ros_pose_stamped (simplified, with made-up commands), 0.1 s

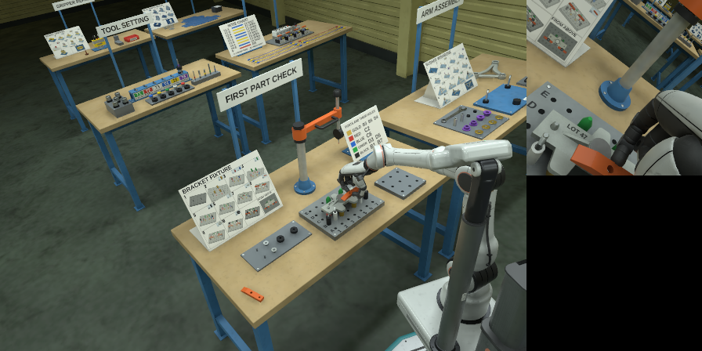R 607 169 113, 3 3 -100, 92 38 4, 7, tips 24 45 154, 25 83 156, 9 64 89, -14 60 80, -31 59 73. Base. Camera -630 732 1211, 81 -13 -57, -25 -96 -14
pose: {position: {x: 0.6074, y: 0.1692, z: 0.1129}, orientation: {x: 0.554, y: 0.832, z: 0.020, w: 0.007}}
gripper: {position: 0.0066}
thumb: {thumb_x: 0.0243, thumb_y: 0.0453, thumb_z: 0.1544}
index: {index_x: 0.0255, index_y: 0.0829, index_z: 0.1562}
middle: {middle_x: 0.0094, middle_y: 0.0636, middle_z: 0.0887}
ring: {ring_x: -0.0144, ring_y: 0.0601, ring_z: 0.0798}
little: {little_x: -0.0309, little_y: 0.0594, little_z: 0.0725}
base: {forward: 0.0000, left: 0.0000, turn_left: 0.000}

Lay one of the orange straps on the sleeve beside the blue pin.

pose: {position: {x: 0.6300, y: 0.1270, z: 0.1137}, orientation: {x: 0.555, y: 0.831, z: 0.018, w: 0.011}}
gripper: {position: 0.0000}
thumb: {thumb_x: 0.0256, thumb_y: 0.0595, thumb_z: 0.1483}
index: {index_x: 0.0279, index_y: 0.0689, index_z: 0.1489}
middle: {middle_x: 0.0094, middle_y: 0.0630, middle_z: 0.0890}
ring: {ring_x: -0.0147, ring_y: 0.0602, ring_z: 0.0799}
little: {little_x: -0.0303, little_y: 0.0593, little_z: 0.0726}
